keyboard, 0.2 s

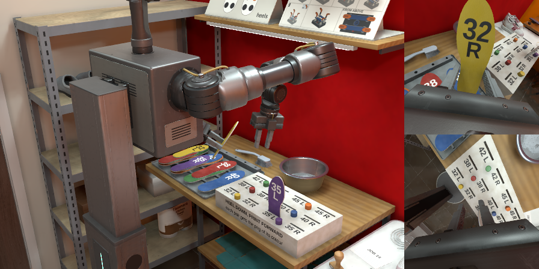R 197 687 1525, -18 98 0, 94 17 29, 32. L 51 789 1777, 82 54 -17, -20 0 -98, 54. Base. Camera 1722, -1 39 92, 100 4 0

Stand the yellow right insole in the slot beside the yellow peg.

R> a12 r10 w43 k1 e7 j3 L> d6 r9 s12 i1 e3 l5 x10
